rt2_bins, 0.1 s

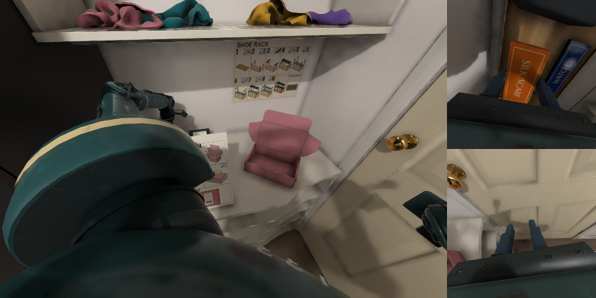R 544 -95 1016, 77 -19 -61, -24 -97 0, 30. L 214 780 845, -10 11 -99, -35 -94 -7, 59. Base. Head 55 42. Camera 77 68 1350, 43 61 -67, 82 -57 0

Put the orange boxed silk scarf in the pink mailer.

0 128 128 128 128 128 128 185 133 123 146 122 128 123 129 128 128 128 128 128
